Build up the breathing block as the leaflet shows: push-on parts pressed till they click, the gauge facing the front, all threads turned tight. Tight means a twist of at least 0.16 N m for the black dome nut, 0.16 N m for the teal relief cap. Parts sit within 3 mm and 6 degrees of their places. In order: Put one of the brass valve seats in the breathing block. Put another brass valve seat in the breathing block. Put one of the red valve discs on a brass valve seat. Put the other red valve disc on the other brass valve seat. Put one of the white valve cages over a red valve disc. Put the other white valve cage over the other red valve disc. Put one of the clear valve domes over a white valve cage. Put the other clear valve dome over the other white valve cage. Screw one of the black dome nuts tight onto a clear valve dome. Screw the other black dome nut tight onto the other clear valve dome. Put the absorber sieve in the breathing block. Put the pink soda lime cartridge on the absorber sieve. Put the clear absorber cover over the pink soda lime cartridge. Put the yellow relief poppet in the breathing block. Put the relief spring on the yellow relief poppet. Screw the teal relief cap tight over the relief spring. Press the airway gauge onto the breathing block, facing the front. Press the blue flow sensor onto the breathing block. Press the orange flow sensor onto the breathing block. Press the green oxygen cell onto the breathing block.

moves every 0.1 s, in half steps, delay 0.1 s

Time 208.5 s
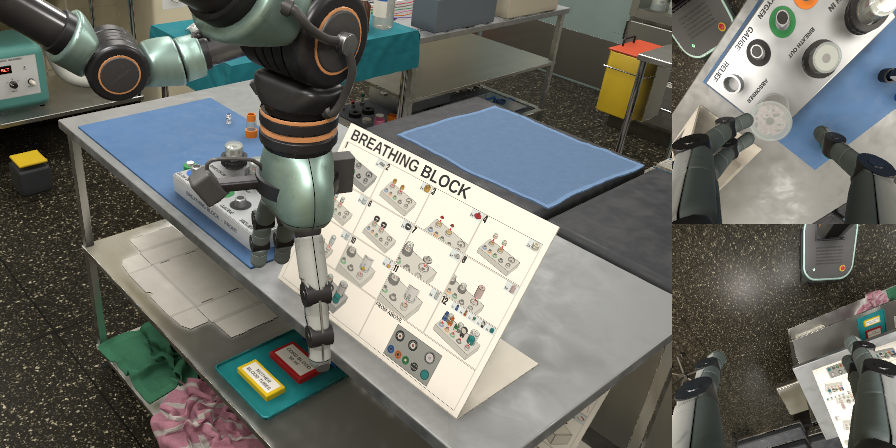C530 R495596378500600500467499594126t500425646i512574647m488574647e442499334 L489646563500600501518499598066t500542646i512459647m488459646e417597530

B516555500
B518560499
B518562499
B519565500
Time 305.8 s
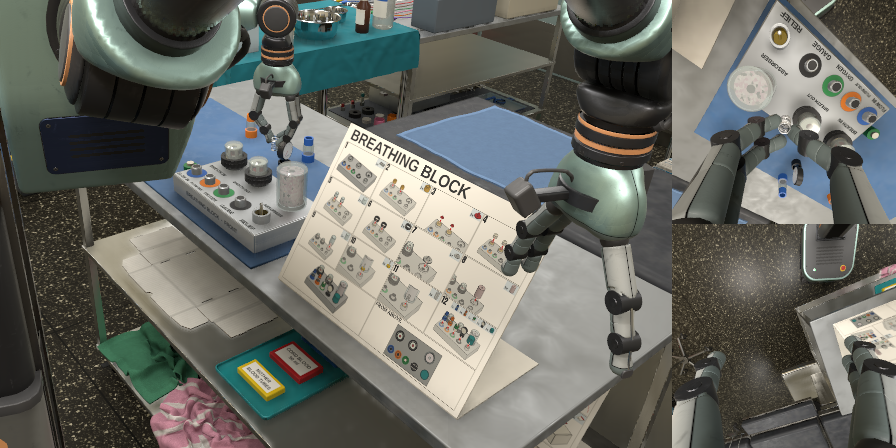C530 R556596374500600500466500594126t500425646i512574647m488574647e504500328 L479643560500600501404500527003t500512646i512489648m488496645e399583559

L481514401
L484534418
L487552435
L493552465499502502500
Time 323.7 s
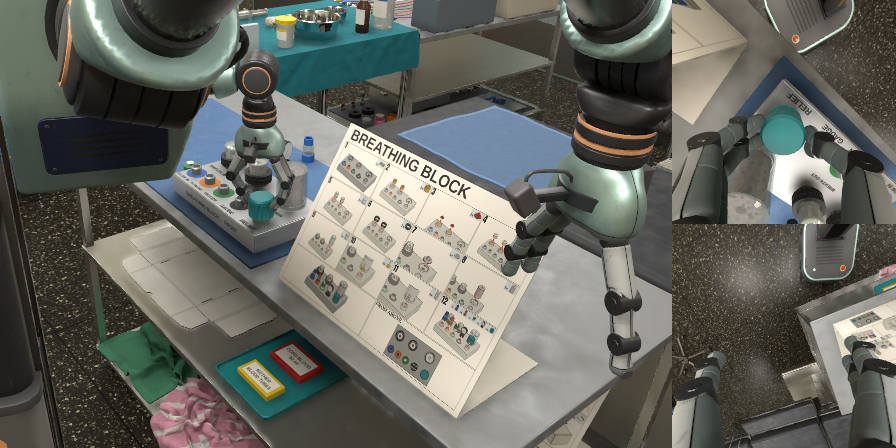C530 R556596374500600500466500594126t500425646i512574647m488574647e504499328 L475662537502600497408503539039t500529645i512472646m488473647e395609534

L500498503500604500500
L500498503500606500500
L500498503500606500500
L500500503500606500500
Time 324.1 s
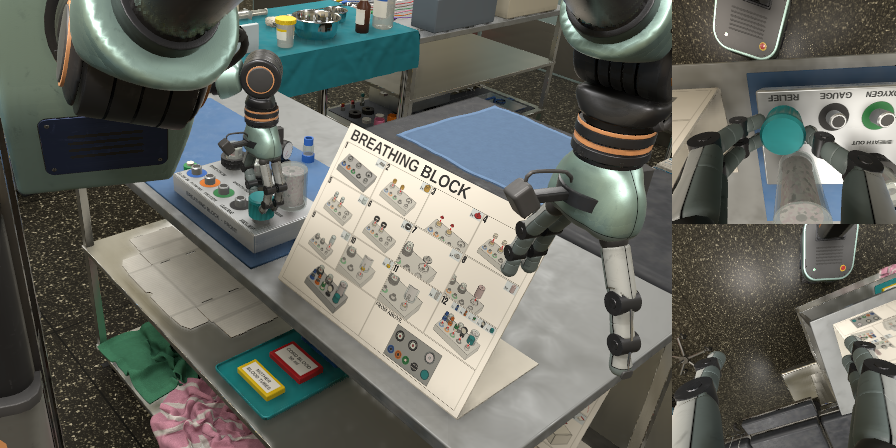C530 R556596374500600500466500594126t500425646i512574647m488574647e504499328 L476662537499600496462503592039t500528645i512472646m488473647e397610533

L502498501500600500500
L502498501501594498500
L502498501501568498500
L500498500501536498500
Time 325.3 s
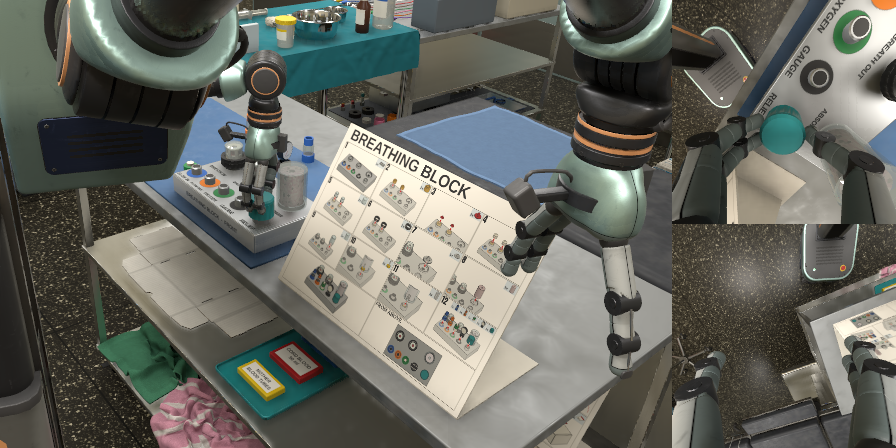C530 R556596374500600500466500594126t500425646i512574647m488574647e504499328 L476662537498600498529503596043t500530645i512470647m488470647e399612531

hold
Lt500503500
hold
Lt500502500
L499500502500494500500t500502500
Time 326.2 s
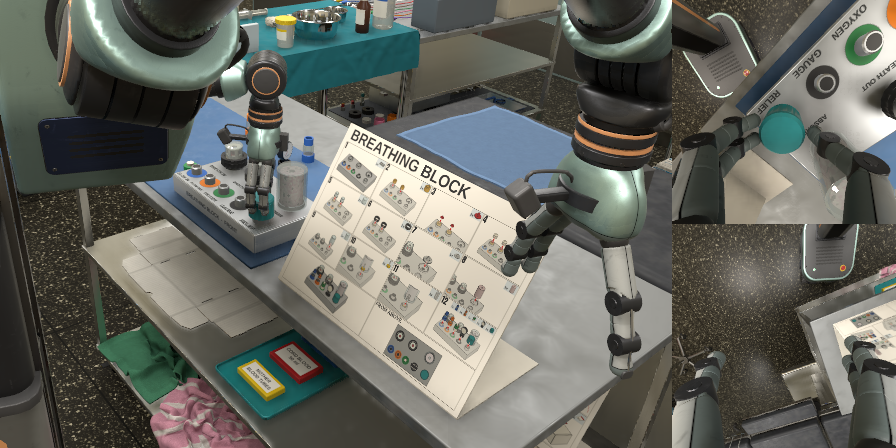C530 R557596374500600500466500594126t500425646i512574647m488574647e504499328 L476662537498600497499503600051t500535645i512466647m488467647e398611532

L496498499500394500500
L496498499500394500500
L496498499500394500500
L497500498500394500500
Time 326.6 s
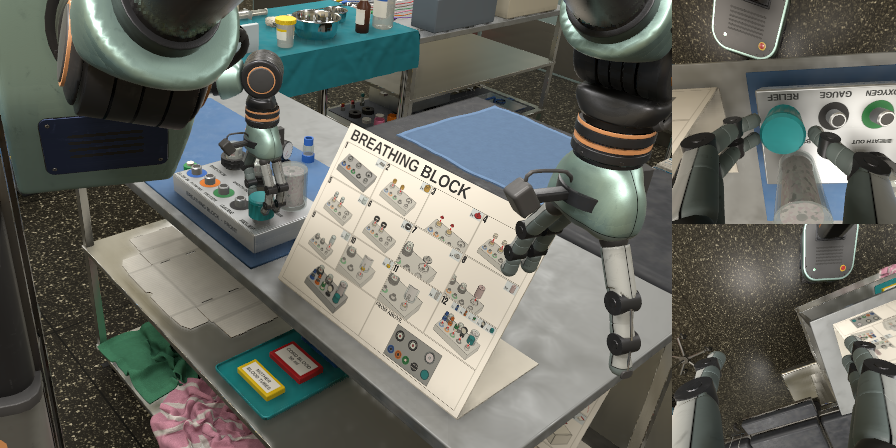C530 R556596374500600500466500594126t500425646i512574647m488574647e504500328 L476662537501600497430503571052t500535645i512466647m488466647e396609534

L497500498498392499500
L497498498498394499500
L497498498500404500500
L498498499500418500500
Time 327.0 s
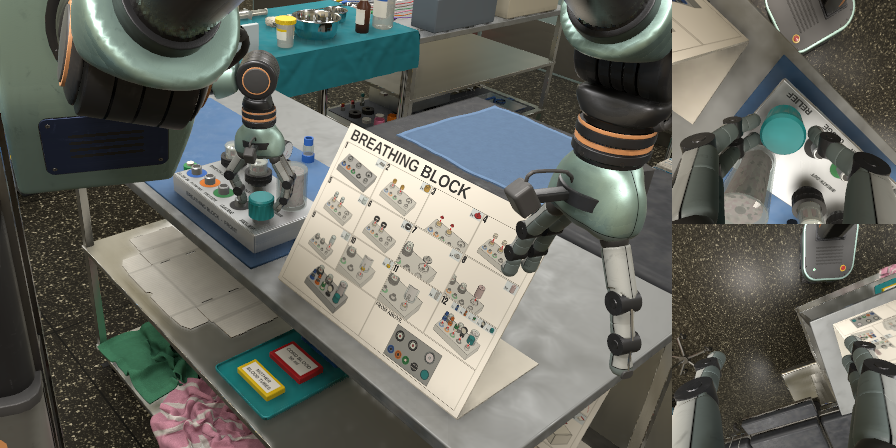C530 R556596374500600500466500594126t500425646i512574647m488574647e504499328 L475662537503600498400503502052t500535645i512466647m488466647e394608534

L498498499500448500500
L498498499500482500500
hold
hold
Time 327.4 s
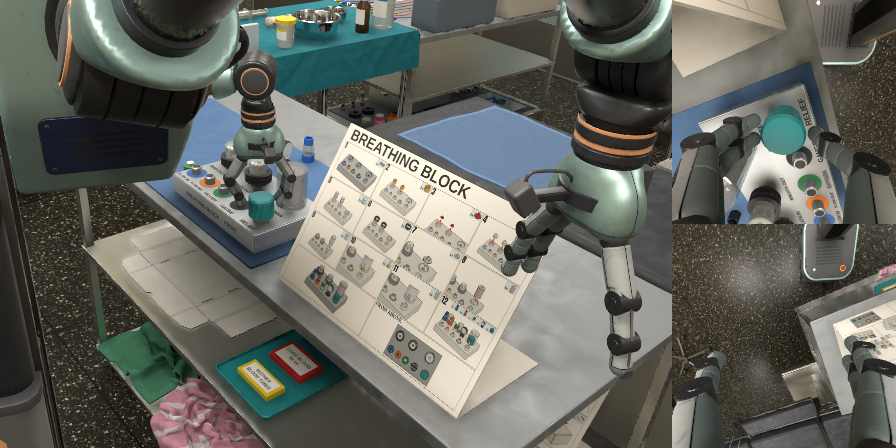C530 R556596374500600500466500594126t500425646i512574647m488574647e504499328 L476662537503600499404503472052t500535645i512466647m488466647e394609534

Lt500496500i500504500m500505500
Lt500495500i500505500
Li500505500m500505500
Lt500496500i500505500m500506500
Lt500499500i500505500m500506500
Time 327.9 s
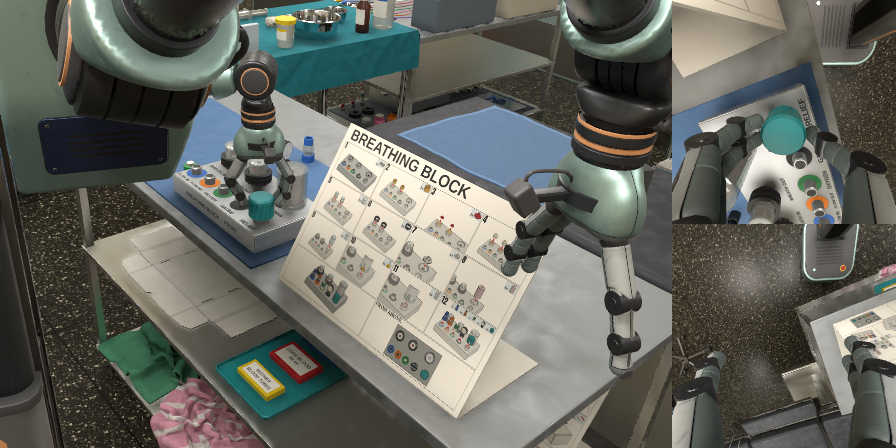C530 R556596374500600500466500594126t500425646i512574647m488574647e504499328 L476662537503600499404503472042t500531645i512471647m488472647e394609534

Li500501500m500501500
Lt500493499i500505499m500505499
Lt500486496i500509497m500509497
L497500500500504500500t500483495i500513496m500513496
L497500500500532500500
L497498500500564500500t500484496i500513497m500513497
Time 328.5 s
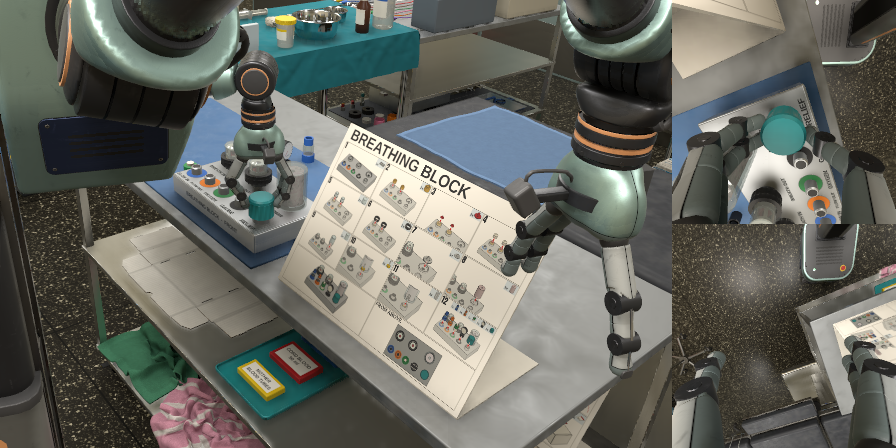C530 R556596374500600500466500594126t500425646i512574647m488574647e504500328 L476662537503600498402503481039t500529645i512472646m488473647e394609534

L499498502500586500500
L498498503501600498500
L499498502501604498500
L499498502500606500500
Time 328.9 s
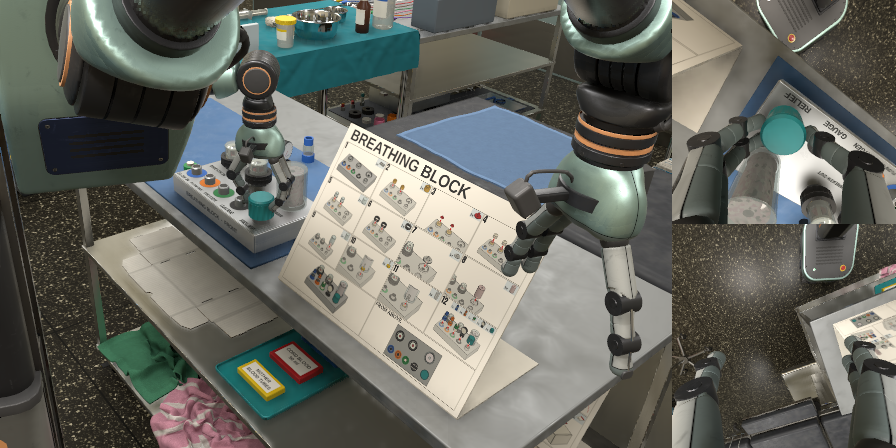C530 R556596374500600500466500594126t500425646i512574647m488574647e504500328 L475662537502600497412503547039t500529645i512472646m488473647e395609534

L500498503500608500500
L500500503500608500500
L500498503501606498500
L502498501501604498500
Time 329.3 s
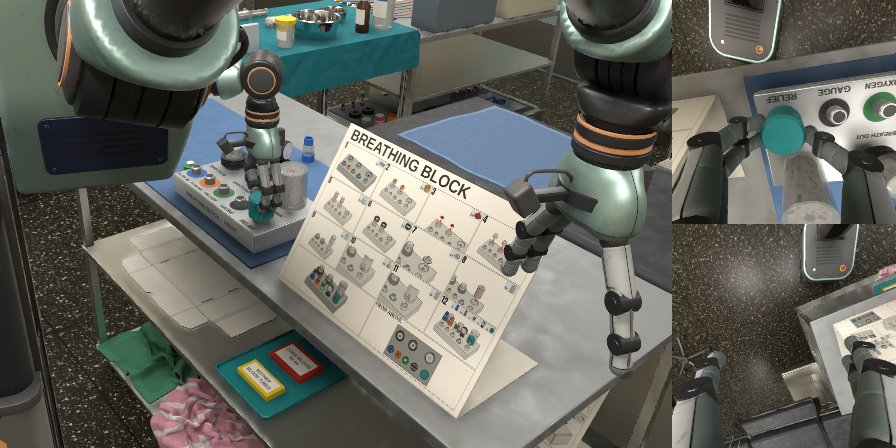C530 R556596374500600500466500594126t500425646i512574647m488574647e504499328 L476662537499600496470503595039t500529645i512472647m488473647e397611533

L502498501500598500500
L502498501500584500500
L502498501501552498500
hold
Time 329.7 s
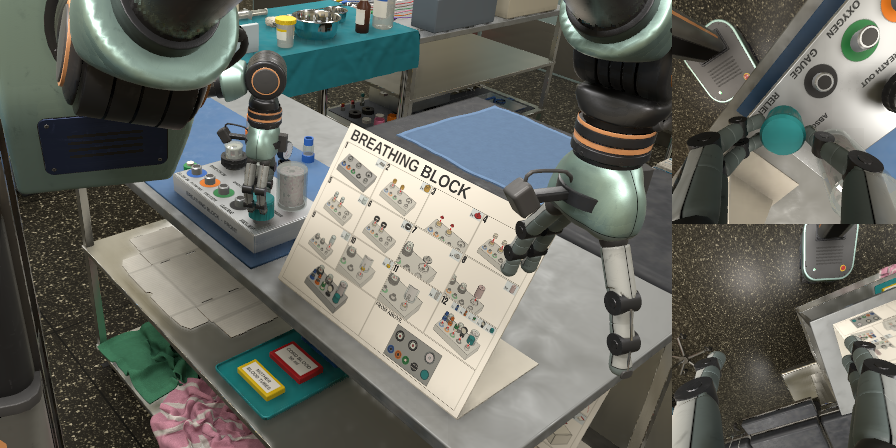C530 R556596374500600500466500594126t500425646i512574647m488574647e504499328 L476662537497600497528503596039t500528645i512472647m488472647e399612531

hold
L500498500500500500500
hold
hold
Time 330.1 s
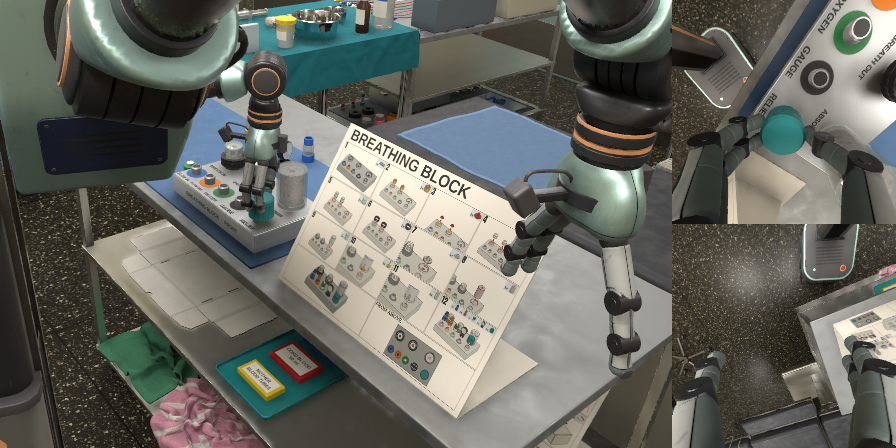C530 R556596374500600500466500594126t500425646i512574647m488574647e504499328 L476662537497600498529503596039t500528645i512472647m488473647e399613531

Lt500488497i500511498m500511497
Lt500496499i500504499m500504499
Lt500501500i500499500m500499500
Lt500502500i500498500m500498500
Lt500503500i500497500m500497500
Lt500504500i500496500m500496500
Lt500505500i500496500m500496500
Lt500505500i500498500
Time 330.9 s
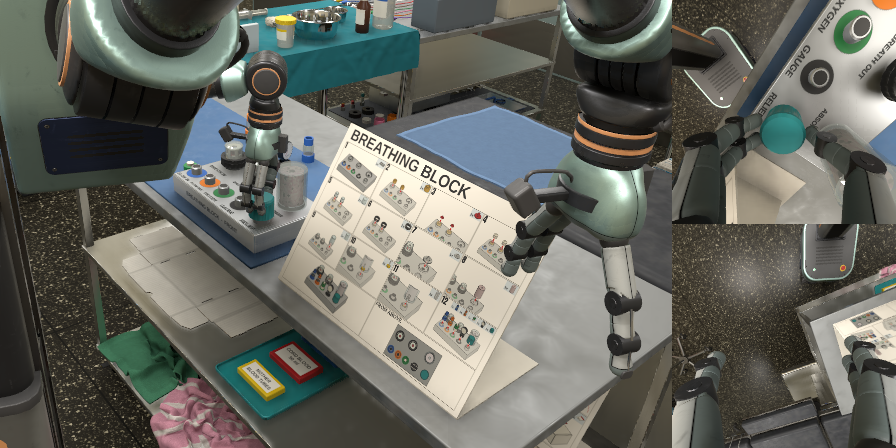C530 R556596374500600500466500594126t500425646i512574647m488574647e504499328 L476662537497600498529503596047t500532645i512468647m488468647e399613531

L499500502t500505500
hold
L499500502500494500500
L499500502500468500500t500504501
L498500503500438500500
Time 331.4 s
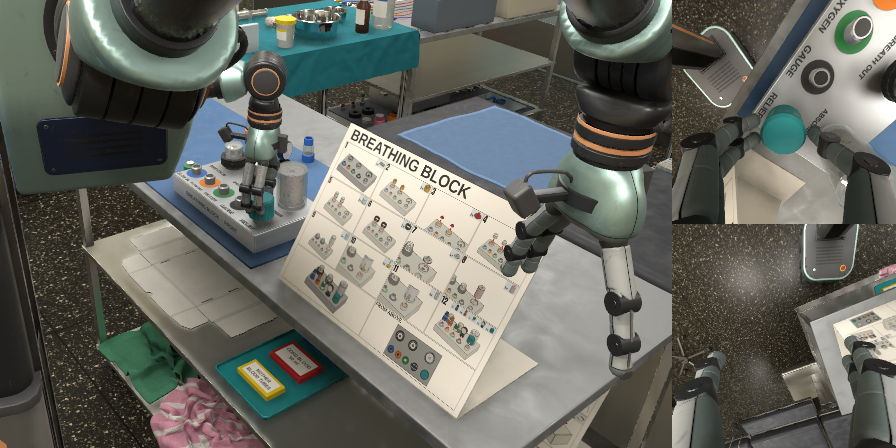C530 R556596374500600500466500594126t500425646i512574647m488574647e504499329 L476662537498600498525502597053t500536645i512466647m488466647e399613531

L494498501500414500500t500499500
L494498498500400500500t500497500
L494498498498394499500
L496498499498394499500t500498500
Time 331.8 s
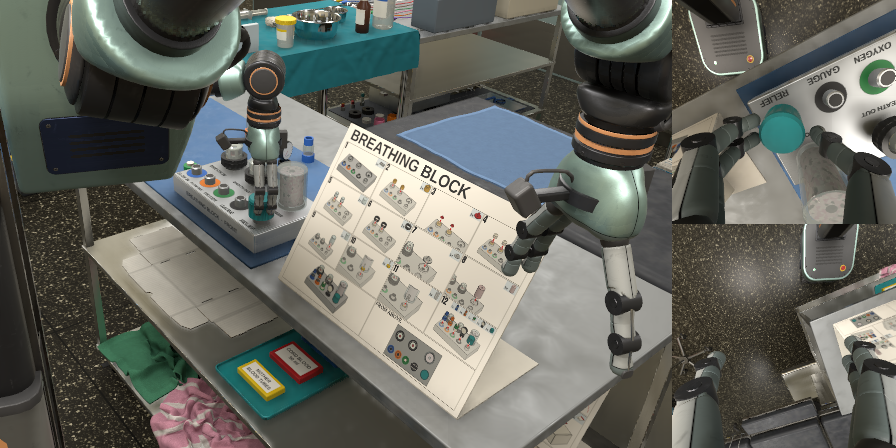C530 R556596374500600500466500594126t500425646i512574647m488574647e504500328 L476662537499600497462502592053t500536646i512466647m488466647e397610533

L496498499500394500500
L497500498500394500500
L497500498498394499500
L498498499498396499500
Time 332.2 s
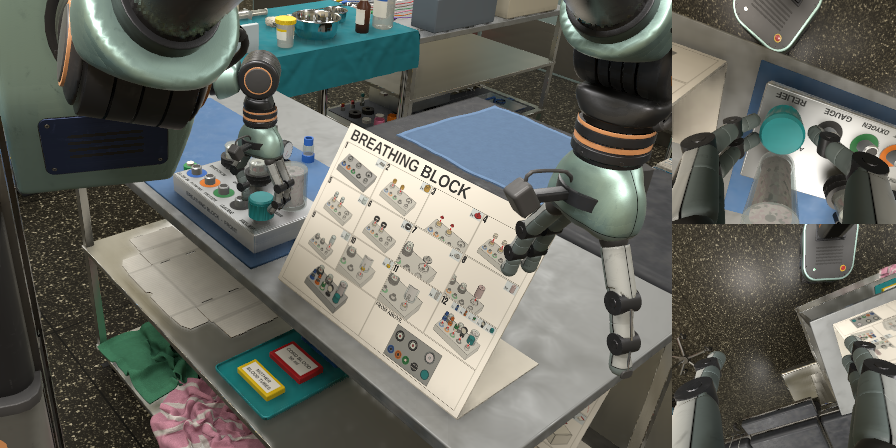C530 R556596374500600500466500594126t500425646i512574647m488574647e504499328 L475663537502600497408503539052t500535646i512466647m488466647e395609534

L498498499500404500500
L498498496500416500500
L497498498500448500500
L498500499500482500500
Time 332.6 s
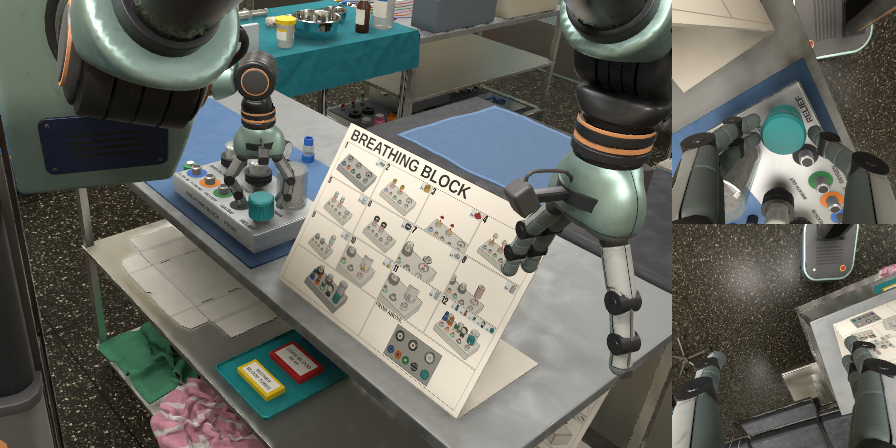C530 R556596374500600500466500594126t500425646i512574647m488574647e504499328 L475662537504600499403503475052t500535646i512466647m488466647e394609533

hold
hold
L497498500t500495500i500504500m500505500
Li500505500
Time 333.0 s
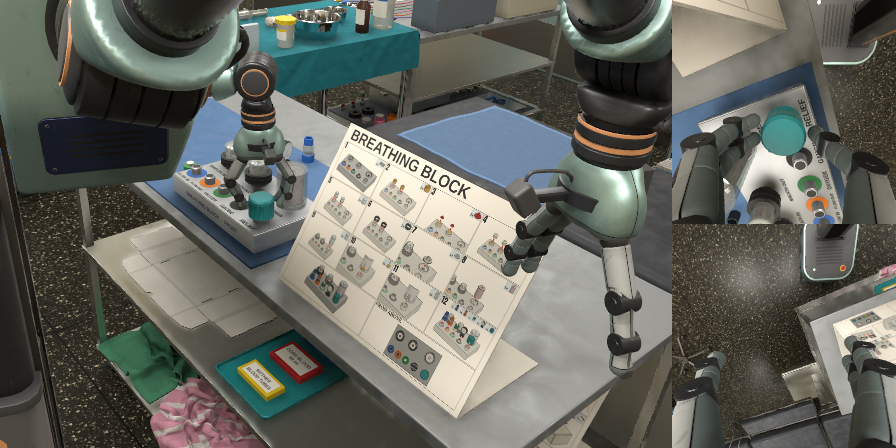C530 R556596374500600500466500594126t500425646i512574647m488574647e504499328 L476663537504600499404503472052t500535646i512466647m488466647e394609533

Lt500495500i500505500m500506500
Lt500494500i500505500m500506500
Lt500499500i500505500m500506500
Lt500496499i500503499m500503499
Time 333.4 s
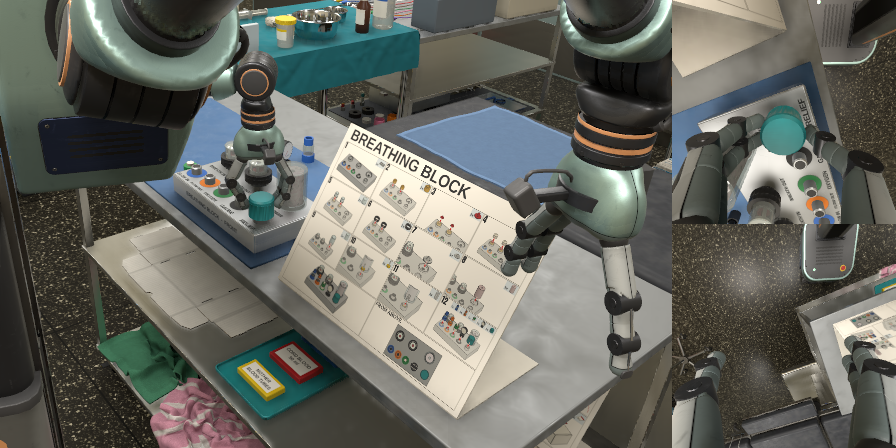C530 R556596374500600500466500594126t500425646i512574647m488574647e504499328 L476662537504600499404503472042t500531646i512472647m488472647e394609533

Lt500489497i500508498m500508498
Lt500482494i500512496m500512496
L497498500500504500500m500513496
L497498500500532500500t500482495i500513497
L497498500500564500500m500513496
L499498502500586500500
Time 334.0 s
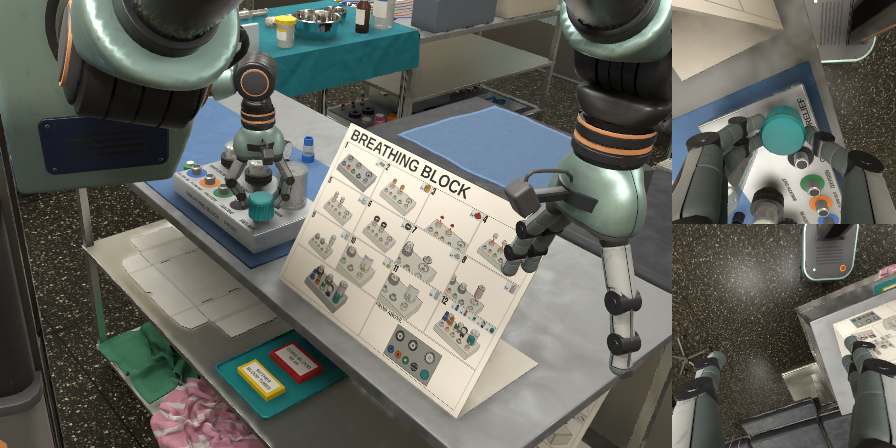C530 R556596374500600500466500594126t500425646i512574647m488574647e504500328 L475663537503600498401503487039t500529645i512472646m488473647e394609534

L499498502500600500500
L499498502500606500500
L499498502500608500500
L500498503500608500500
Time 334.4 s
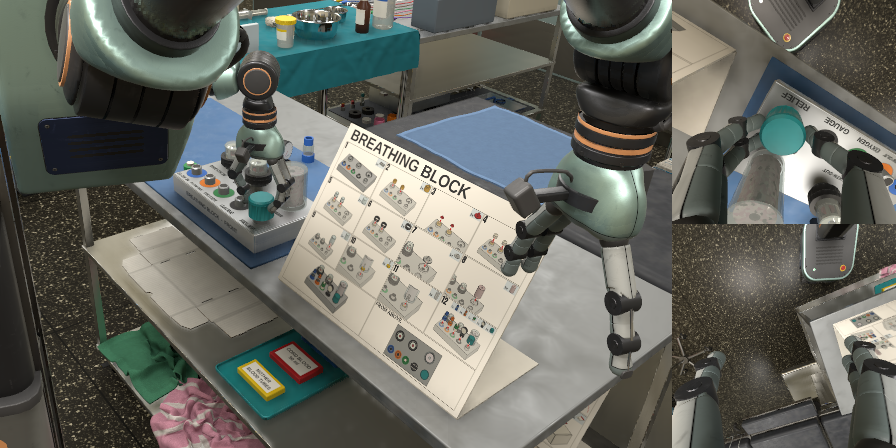C530 R556596374500600500466500594126t500425646i512574647m488574647e504500328 L475663537501600497417503556039t500529645i512472646m488472646e396609534

L500498503500606500500
L502498501501604498500
L502498501501604498500
L502498501500600500500
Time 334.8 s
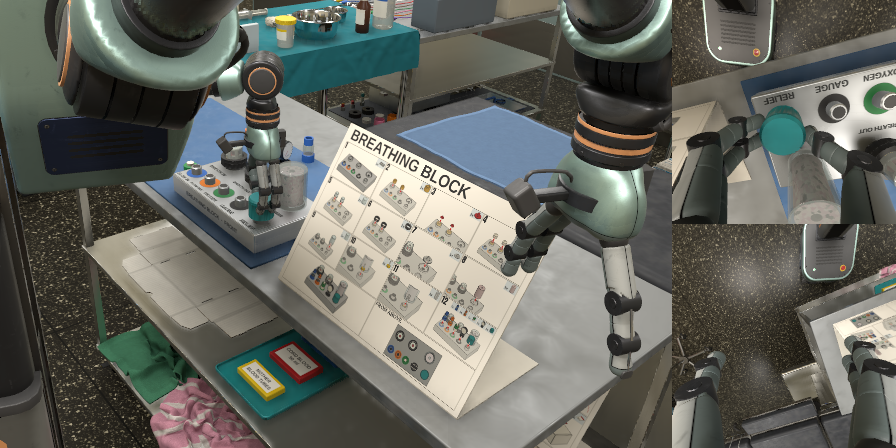C530 R556596374500600500466500594126t500425646i512574647m488574647e504499328 L476663537499600497479503598039t500528645i512472647m488472646e398611532

L502498501500584500500
L500498500501554498500
hold
hold
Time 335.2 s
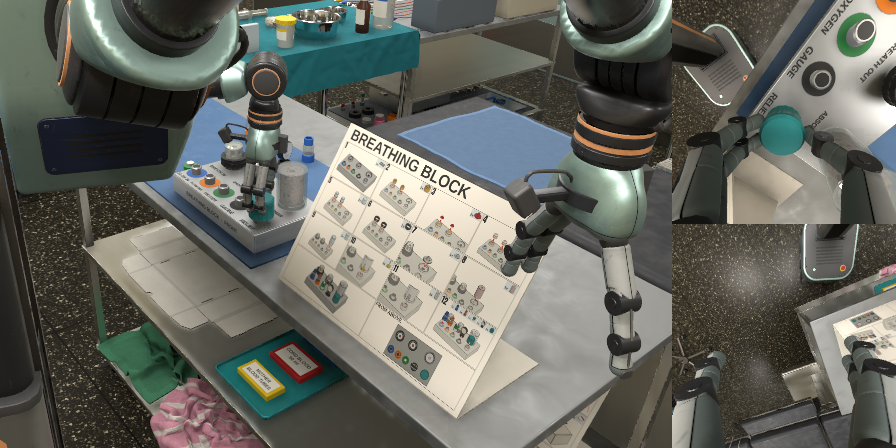C530 R556596374500600500466500594126t500425646i512574647m488574647e504499328 L476663537497600498529503596039t500528645i512471647m488472646e399613531

L500496500500500500500
hold
hold
Lt500488497i500511498m500511498
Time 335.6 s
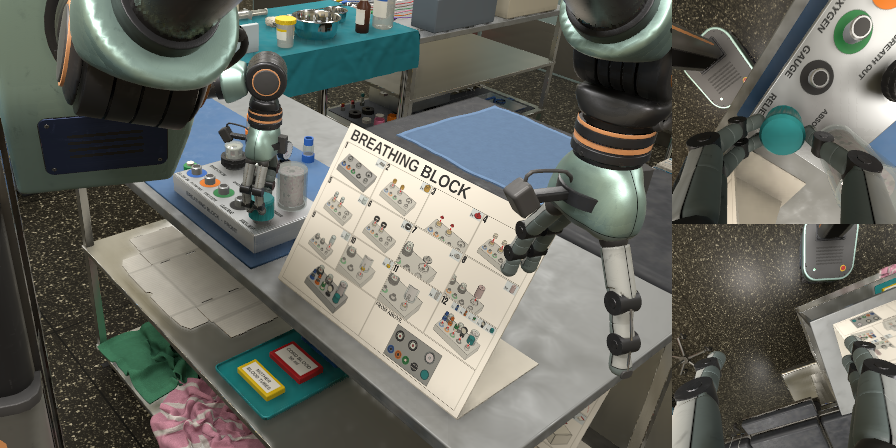C530 R556596374500600500466500594126t500425646i512574647m488574647e504499328 L476663537497600498529503596040t500528645i512471647m488472647e399613531

Lt500496499i500504499m500504499
Lt500501500i500499500m500499500
L500498500t500502500i500498500m500498500
Lt500503500i500497500m500497500
Lt500504500i500496500m500496500
Lt500504500
Lt500504500i500498500
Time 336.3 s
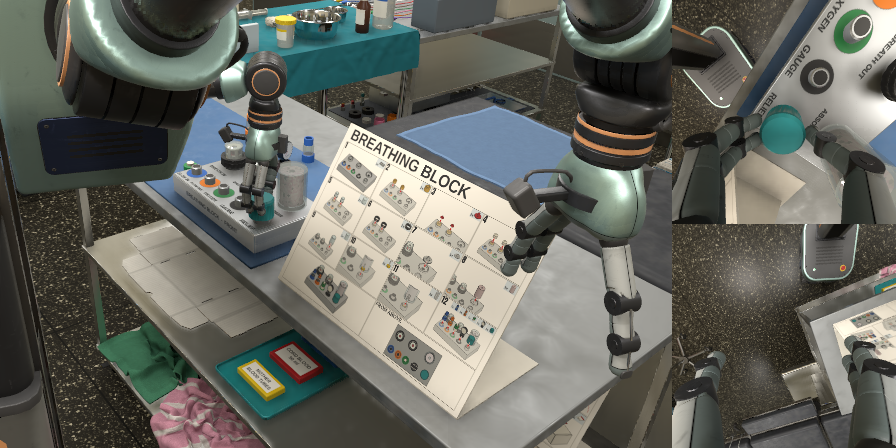C530 R556596374500600500466500594126t500425646i512574647m488574647e504499328 L476663537497600498529503596048t500532646i512466647m488467647e399613531

Lt500504500
hold
L499498502500494500500t500504500
L499498502500468500500
L496500502499438502500
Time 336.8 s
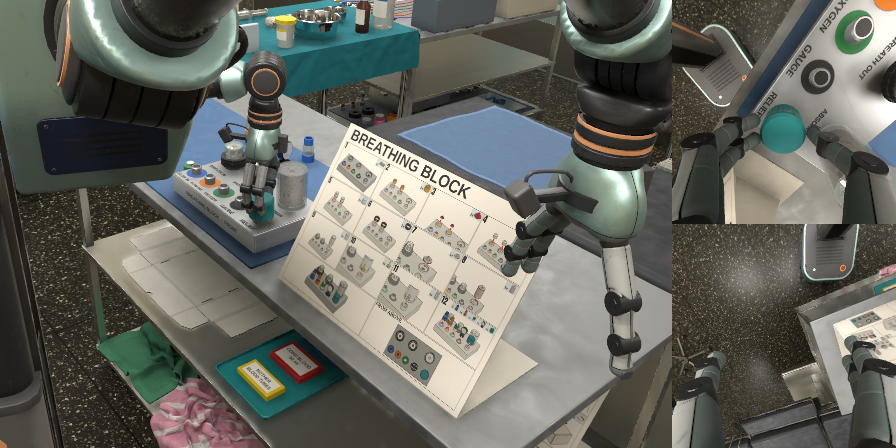C530 R556596374500600500466500594126t500425646i512574647m488574647e504499329 L476662537498600498520502598052t500536645i512466647m488467647e399612531

L494500501499412502500t500500499
L494500498500400500500t500499500
L494498498500396500500
L496498499498396499500
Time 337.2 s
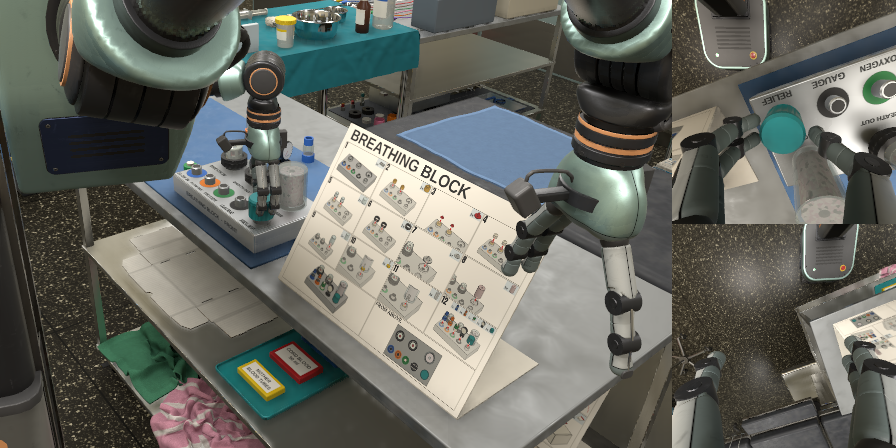C530 R556596374500600500466500594126t500425646i512574647m488574647e504500328 L476663537499600497452503588052t500536645i512466647m488467647e397611533

L496498499500396500500t500499500
L497500498500392500500
L497500498500394500500
L498498499500396500500
